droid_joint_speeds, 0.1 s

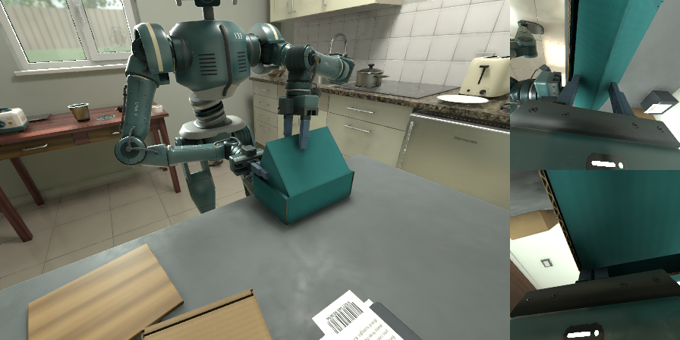R joints 27 27 -78 107 -59 -75 93, 478 -69 902, 100 0 0, 0 100 -1, 2. L joints 75 24 -75 100 71 -88 -20, 472 26 967, 17 -18 -97, 98 -2 17, 53. Torso joints 413. Base. Camera 925 -370 1203, -76 45 -47, 52 85 -4

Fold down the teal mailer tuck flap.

[0.00, 0.00, 0.00, 0.01, 0.00, 0.00, 0.00, 1.00, -0.03, 0.11, -0.08, 0.32, -0.49, 0.20, 0.17, 0.61, 0.000, 0.000, 0.000, 0.00]
